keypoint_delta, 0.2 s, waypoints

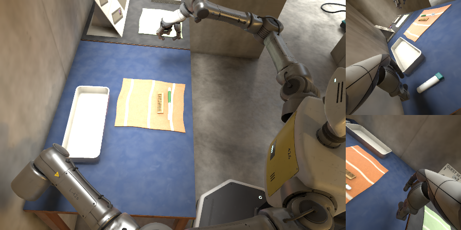R 63 817 1038, 0 100 -1, -100 0 -8, 20, tips 16 25 122, 17 77 123, 7 47 80, -11 44 71. L -292 870 371, -17 98 2, -6 1 -100, 9, tips 17 -33 123, 18 -69 124, 7 -47 80, -11 -44 71. Base. Camera 980, 8 80 59, 99 -10 0

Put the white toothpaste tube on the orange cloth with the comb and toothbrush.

R500500500496500499505500500t500500500i500501500m500500500r500500499 L497501496497500499498500499t500500500i500500500m500500499r500500500 B500500500
